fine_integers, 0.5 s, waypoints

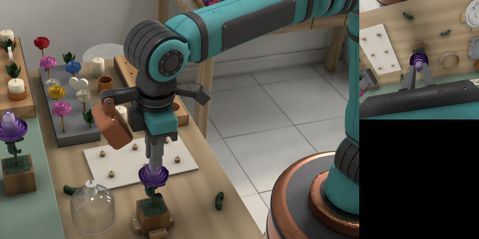R 708 368 184, 0 0 -100, -27 96 0, 19. Camera 765 1137 835, -11 -80 -59, -99 10 5
70817,36813,18399,4250,-31107,-13,1855

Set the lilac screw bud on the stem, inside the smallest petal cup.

70850,36759,17889,4249,-31107,-10,1588
